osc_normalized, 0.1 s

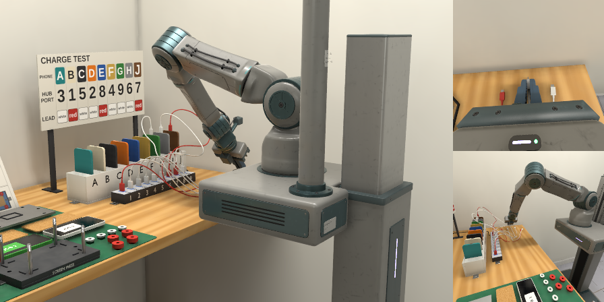R 501 -400 52, 9 -71 -70, -100 -8 -5, 6. Base. Camera -658 1197 503, 59 -78 -20, -79 -61 0

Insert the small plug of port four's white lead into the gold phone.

[0.044, 0.029, 0.121, 0.103, -0.076, -0.096, 1.00, 0.000, 0.000, 0.000]
